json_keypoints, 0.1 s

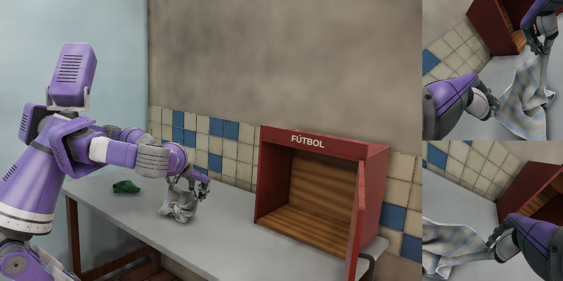R 477 -324 129, 7 0 -100, 97 -24 7, 1, tips 14 34 125, 23 51 125, 3 49 126, -10 42 57. L 489 -122 126, 6 -2 -100, -92 39 -6, 0, tips 15 -38 124, 22 -45 123, 7 -50 127, -10 -42 56. Base. Camera -400 -1351 695, 65 72 -23, 75 -66 3
{"right": {"points": [468.4, -323.6, 249.0, 466.8, -321.0, 128.6, 486.9, -326.1, 130.0], "thumb": [14.3, 34.2, 124.6], "index": [23.1, 51.1, 125.4], "middle": [2.9, 48.8, 126.1], "ring": [-10.2, 42.3, 56.5]}, "left": {"points": [481.6, -119.7, 246.2, 479.8, -118.4, 125.8, 498.2, -126.1, 127.1], "thumb": [14.9, -37.7, 124.4], "index": [22.3, -44.6, 123.3], "middle": [7.2, -50.3, 126.8], "ring": [-9.8, -42.4, 56.3]}, "base": [0.0, 0.0, 0.000]}

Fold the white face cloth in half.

{"right": {"points": [458.8, -319.4, 291.8, 460.6, -317.0, 171.4, 480.3, -319.3, 173.3], "thumb": [17.6, 58.2, 115.6], "index": [20.7, 40.8, 121.0], "middle": [5.2, 37.2, 119.4], "ring": [-10.2, 42.8, 55.9]}, "left": {"points": [454.4, -105.5, 289.9, 456.2, -105.3, 169.5, 474.9, -112.2, 171.5], "thumb": [17.8, -60.7, 114.8], "index": [20.5, -40.0, 121.3], "middle": [4.8, -36.8, 119.6], "ring": [-9.8, -42.1, 56.3]}}
